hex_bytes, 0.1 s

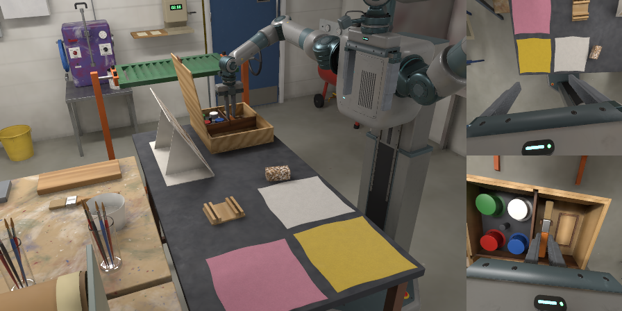R -41 729 1791, 0 100 0, 94 0 35, 19. L 330 350 952, 0 100 0, -45 0 89, 128. Base. Camera 791, -2 47 88, 100 4 0

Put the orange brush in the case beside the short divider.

7FD7FF80F800800800FFF800800800800800800000800800800
